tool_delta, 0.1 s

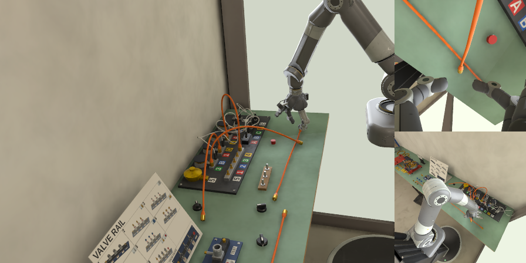R 373 898 1701, 2 100 6, -37 -4 93, 44, tips 0 -35 158, 30 125 157, 0 33 160, -30 124 157. Base. Camera 1019, -6 46 89, 99 12 0

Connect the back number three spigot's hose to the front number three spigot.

R496502506500499499501t500500500i500500500m500500500r500501501 B500500500
